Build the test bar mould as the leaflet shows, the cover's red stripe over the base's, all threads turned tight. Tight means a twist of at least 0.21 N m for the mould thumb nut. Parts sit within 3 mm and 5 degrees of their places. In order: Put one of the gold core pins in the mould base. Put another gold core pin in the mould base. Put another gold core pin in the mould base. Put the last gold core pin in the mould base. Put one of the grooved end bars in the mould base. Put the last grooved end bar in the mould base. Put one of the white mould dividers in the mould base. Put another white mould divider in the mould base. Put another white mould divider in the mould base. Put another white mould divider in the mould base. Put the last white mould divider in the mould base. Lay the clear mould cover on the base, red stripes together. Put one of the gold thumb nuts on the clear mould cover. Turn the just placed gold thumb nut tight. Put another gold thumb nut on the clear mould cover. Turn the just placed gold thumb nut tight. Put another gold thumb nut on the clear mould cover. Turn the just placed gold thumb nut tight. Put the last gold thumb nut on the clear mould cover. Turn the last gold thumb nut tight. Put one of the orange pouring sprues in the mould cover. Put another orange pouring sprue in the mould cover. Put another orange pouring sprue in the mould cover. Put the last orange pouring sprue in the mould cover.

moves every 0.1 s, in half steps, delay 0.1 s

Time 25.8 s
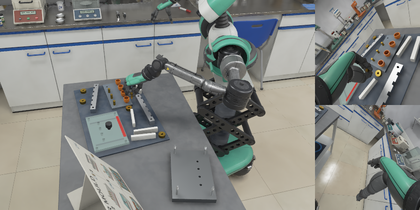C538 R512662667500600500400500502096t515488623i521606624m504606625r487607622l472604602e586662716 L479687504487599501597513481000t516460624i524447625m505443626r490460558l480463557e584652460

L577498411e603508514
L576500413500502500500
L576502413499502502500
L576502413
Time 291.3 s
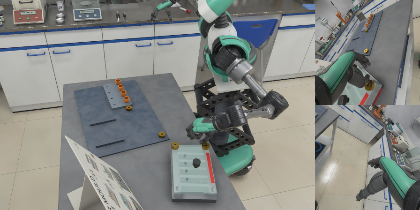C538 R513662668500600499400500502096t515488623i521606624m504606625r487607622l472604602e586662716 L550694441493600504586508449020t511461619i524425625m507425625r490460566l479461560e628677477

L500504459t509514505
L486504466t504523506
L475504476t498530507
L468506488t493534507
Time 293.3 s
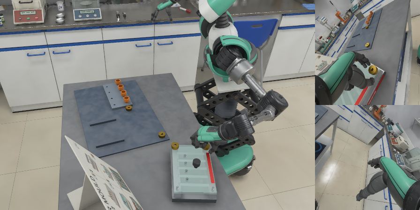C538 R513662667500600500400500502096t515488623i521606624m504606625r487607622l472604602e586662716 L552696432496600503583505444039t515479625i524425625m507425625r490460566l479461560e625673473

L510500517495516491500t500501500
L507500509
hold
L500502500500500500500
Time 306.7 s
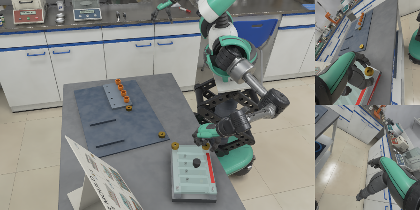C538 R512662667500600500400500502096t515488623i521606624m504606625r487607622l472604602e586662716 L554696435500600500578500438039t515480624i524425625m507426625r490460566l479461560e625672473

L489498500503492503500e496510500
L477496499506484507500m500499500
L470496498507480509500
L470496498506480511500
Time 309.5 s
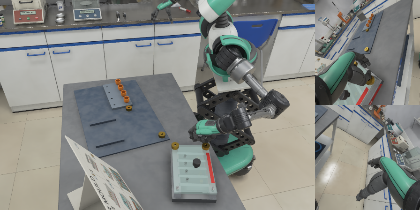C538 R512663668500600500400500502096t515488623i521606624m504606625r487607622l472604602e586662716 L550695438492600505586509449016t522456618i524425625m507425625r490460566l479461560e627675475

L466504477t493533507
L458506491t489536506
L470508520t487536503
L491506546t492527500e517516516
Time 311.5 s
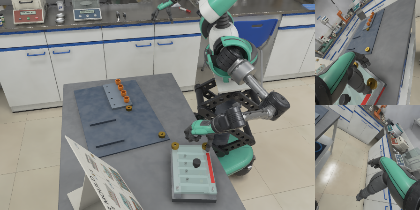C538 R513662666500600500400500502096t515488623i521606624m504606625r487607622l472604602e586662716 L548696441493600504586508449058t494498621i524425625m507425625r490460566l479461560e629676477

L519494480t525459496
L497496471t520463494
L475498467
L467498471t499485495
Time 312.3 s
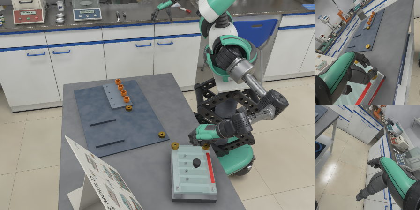C538 R513662668500600499400500502096t515488623i521606624m504606625r487607622l472604602e586662716 L551695434493600505586509449018t540459617i524425625m507425625r490460566l479461560e625674474

L510506502491520490500t474514506
L508510508493520491500t473516505
L502512505496514494500t477515502
L500502504t485508499
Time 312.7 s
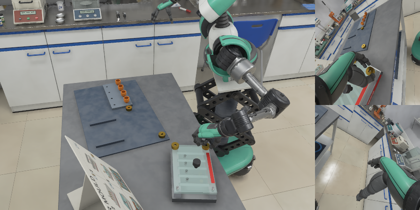C538 R513662667500600500400500502096t515488623i521606624m504606625r487607622l472604602e586662716 L554696434499600501579501439034t514475624i524425625m507425625r490460566l479461560e625672473

Lt501504501m500500501
Lt507501501
Lt509500501
hold
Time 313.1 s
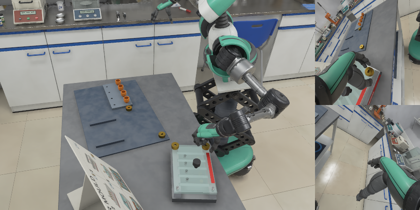C538 R513662667500600500400500502096t515488623i521606624m504606625r487607622l472604602e586662716 L554696435500600500578500438040t512481624i524425625m507426626r490460566l479461560e625672473

hold
Lt501497500i500502500m500503500
Lt500492500i500508500m500509500
Lt500494500i500506500m500505500
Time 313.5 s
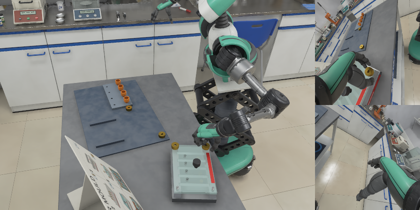C538 R512662667500600500400500502096t515488623i521606624m504606625r487607622l472604602e586662716 L554696435500600501578500438034t515478624i524428625m507429626r490460566l479461560e625672473

Lt500491498i499504499m500504498r500500499l500499499
Lt502480494i498509498m499510496r500500497l501500498
Lt503470489i498515496m499515494l501500497
Lt504470488i498514496m499514495r500500497l501500497
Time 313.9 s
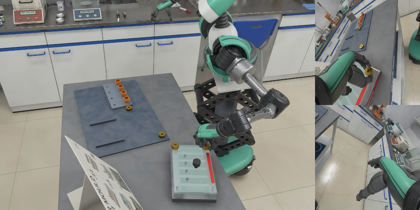C538 R513662667500600500400500502096t515488623i521606624m504606625r487607622l472604602e586662716 L554696434500600501578500438020t515470623i523435625m506436624r490460563l479461558e625672473

Lt504470488i498515496r500500497
Lt504469487i498515495m500514495r500500497l500500498
Lr500500497l500500498
Lt504471489i499514496m500512495l500499498
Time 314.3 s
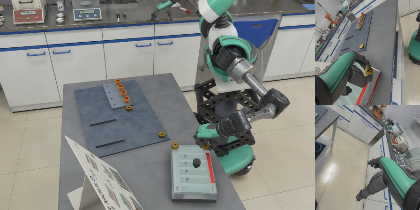C538 R512662667500600500400500502096t515488623i521606624m504606625r487607622l472604602e586662716 L554696434500600501578500438019t515470623i523435625m506436624r490460560l479461555e625672473

Lt503474490i499512496m500511495r500499497l500499498
Lt503476491i499511497m500510496l500499498
Lt502478492i498510497m499509496
Ll502502503
hold
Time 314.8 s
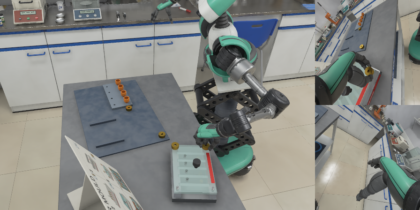C538 R512662667500600500400500502096t515488623i521606624m504606625r487607622l472604602e586662716 L554696434500600501578500438019t515470624i524435625m506436624r491459557l479460552e625672473

Li499510497
Ll501502503
hold
Ll502502503
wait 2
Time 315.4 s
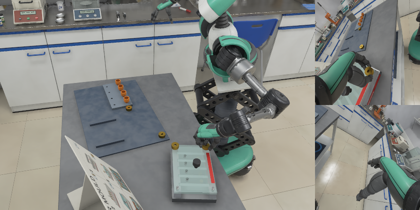C538 R513662667500600500400500502096t515488623i521606624m504606625r487607622l472604602e586662716 L554696435500600501578500438019t515470623i523435625m505436624r491459557l481464558e625672473

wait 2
L499500502500512500500
L500500500500526500500
L500500500498534499500e484472482
L500500500498534499500e488462482
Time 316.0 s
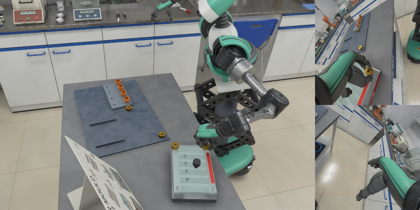C538 R513662667500600500400500502096t515488623i521606624m504606625r487607622l472604602e586662716 L554696434500600501571501430019t515470623i523435625m505436624r491459557l481464558e623669471

L502500501500534500500e488460486
L502500501500538500500e485458485
L503500499501556498500e470444478
L503500499501574498500e456432475
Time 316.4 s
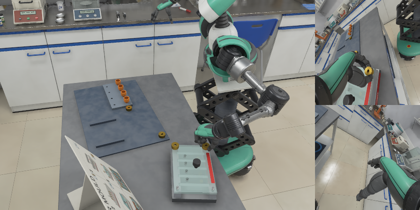C538 R512662667500600500400500502096t515488623i521606624m504606625r487607622l472604602e586662716 L554696434500600500554500416019t515470623i523435625m505436624r491459557l481464558e621663468

L501500498500578500500e451434477
L501500498500568500500e455444483
L501500498500550500500e467460490
L501500498500532500500
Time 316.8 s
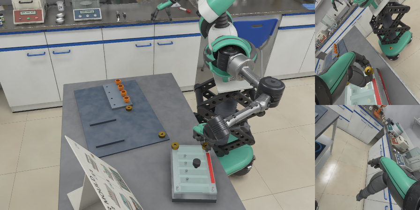C538 R512662667500600500400500502096t515488623i521606624m504606625r487607622l472604602e586662716 L554696434500600501503501400019t515470623i523434625m505436624r491459557l481464558e610649463

L503500499498516499500e492484499
L503500499
hold
hold
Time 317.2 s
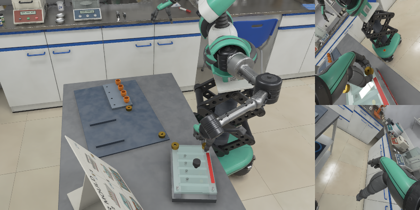C538 R512662667500600500400500502096t515488623i521606624m504606625r487607622l472604602e586662716 L554696434500600500492500400019t515470623i523434625m505436624r491459557l481464558e609647463

L501500498500528500500e484486497
L501500498500558500500e467464495
L501500498498574499500e459448495
L501500498498574499500e462444501
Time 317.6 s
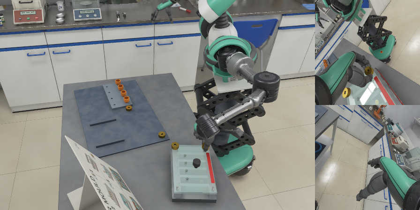C538 R512662667500600500400500502096t515488623i521606624m504606625r487607622l472604602e586662716 L554696434500600501474501404019t515469623i523434625m505436624r491459557l481464558e606644463

L501500498500560500500e471460503
L501500498500538500500
L502500496500518500500
hold
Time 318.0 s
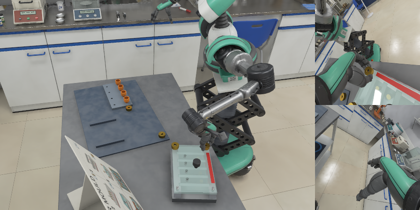C538 R512662667500600500400500502096t515488623i521606624m504606625r487607622l472604602e586662716 L553695434501600501436501423019t515469623i523434625m505436624r491459557l481464558e600636463

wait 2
Lt502486495i499507498m500506497l500500501
Lt500497499i500502499m500502499l500500501
Lt500501500i500499500m500499500l501500500
Lt500501500i500499500m500499500l501500499
Lt500502500i500498500m500498500
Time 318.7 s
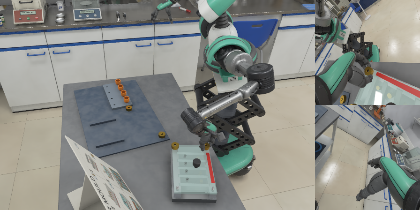C538 R512662667500600500400500502096t515488623i521606624m504606625r487607622l472604602e586662716 L554695434501600501435501424023t514471623i523432625m505434624r491459557l481465558e600636463

Lt500502500i500498500m500498500
Lt501509500i500494500m500493500r500500502l500499501
Lt501511501m501492501r500502503l499499500
Lt501510501m501494501r500501506l499499500
Lt501507501m501499500l500499500
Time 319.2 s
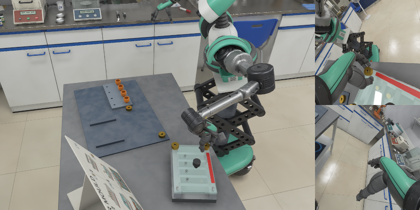C538 R512662667500600500400500502096t515488623i521606624m504606625r487607622l472604602e586662716 L554695434501600500435501424039t515480624i523426625m506426625r491460560l480464558e600636463

Lt501505501l500499500
Lm500501500r499500502l500499500
Lt500501500r499500502l500499500
Ll500499500
Lt500499500r500500502
L500500500l500499501
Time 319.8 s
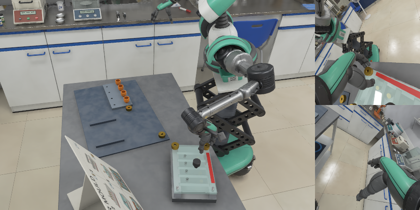C538 R512662667500600500400500502096t515488623i521606624m504606625r487607622l472604602e586662716 L554695434501600500435501424043t516484624i523426625m506426625r490460566l479462559e600636463

L500498500t500498500
L500494500l500499501e497486503
L500492500500472500500t499498500e501488503
L502494501498434499500t499498500e513488506
L501498503500408500500
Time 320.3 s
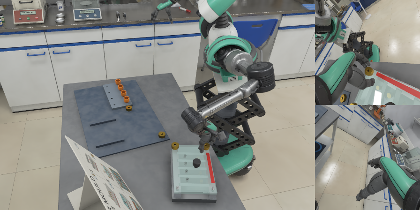C538 R512662667500600500400500502096t515488623i521606624m504606625r487607622l472604602e586662716 L553694434501600500445501416041t515482624i523426625m506426625r490460566l479461560e601634464

L502500501500402500500t500499500
L502500501499400502500
L502498501499400502500
L501498503499398502500e574496530
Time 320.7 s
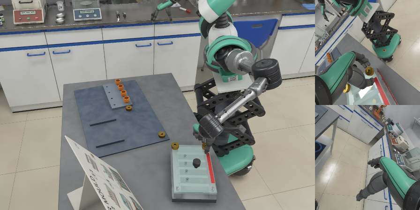C538 R512662667500600500400500502096t515488623i521606624m504606625r487607622l472604602e586662716 L554695434501600500501500400040t515481624i523426625m506426625r490460566l479461560e607631466

L501498503502398501500e589522532
L501500503501400503500e595536536
L502498501499402502500e593532546
L487500501504428506500e561532530
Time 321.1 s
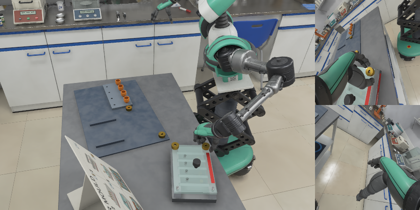C538 R512662667500600500400500502096t515488623i521606624m504606625r487607622l472604602e586662716 L554695434501600500566500424040t515481624i523426625m506426625r490460566l479461560e623634472

L463500499509464515500
L447502501509492515500
L450504505
L459502524t501494499
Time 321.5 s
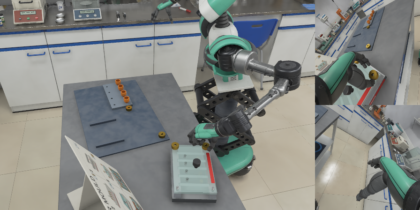C538 R513662667500600500400500502096t515488623i521606624m504606625r487607622l472604602e586662716 L547695434494600505586508450046t514487625i523426625m506426625r490460566l479461560e628640473

L477500544499500502500t502492499
L505500550t504491499
L533500540t507494500
L546500513
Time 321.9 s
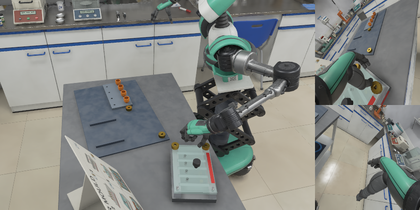C538 R512662667501600500400501502096t515488623i521606624m504606625r487607622l472604602e586662716 L544695442493600505586508450036t514477623i523426625m506426625r490460566l479461560e632639476

L543500486t503502501
L527500468t499504501
L512500462t497506501
L494502463t494507501
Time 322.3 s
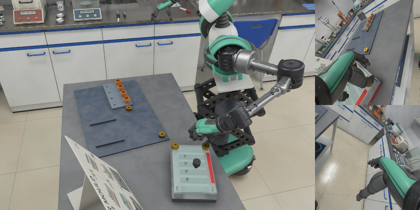C538 R513662667500600500400500502096t515488623i521606624m504606625r487607622l472604602e586662716 L551695440493600505586509450034t522475624i523426625m506426625r490460566l479461560e633640477

L477502466t490507501
L457502477t489503500
L443500495t489496499
L451498523t490490499
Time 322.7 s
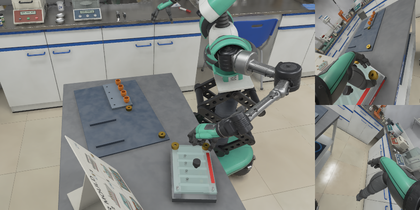C538 R513662667500600500400500502096t515488623i521606624m504606625r487607622l472604602e586662716 L548695434493600505587509451050t519491625i523426625m506426625r490460566l479461560e630641474

L467498547t487481499e506488507
L494498554t487471499
L522500551t498466498
L548498525t509476498
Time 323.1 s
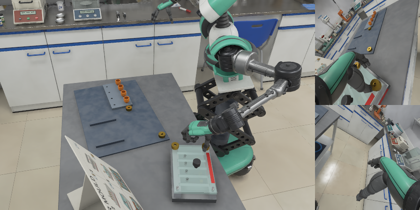C538 R513662667500600500400500502096t515488623i521606624m504606625r487607622l472604602e586662716 L543695440493600505586509450049t500490623i523426625m506426625r490460566l479461560e630639474

L554496491t509494500
L534498467t507506502
L508502456t505513503
L488504456t500519503
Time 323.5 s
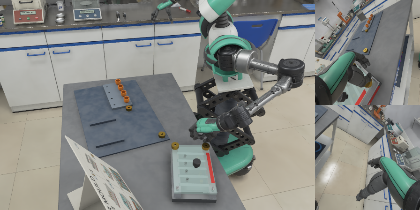C538 R513662668500600500400500502096t515488623i521606624m504606625r487607622l472604602e586662716 L551694441492600505586509450024t516465621i523426625m506426625r490460566l479461560e635639478

L475504461t493521503
L461506470t486523503
L450506481t482524503
L455508503t473521503
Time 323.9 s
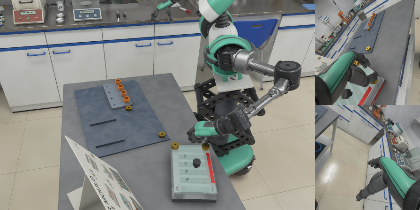C538 R513662668500600499400500502096t515488623i521606624m504606625r487607622l472604602e586662716 L547694437493600506586509451035t538476622i523426625m506426625r490460566l479461560e628640473

L471510527t466516502
L503510534t463509501
L534508528t468504499e535490530
L552506505t478503497
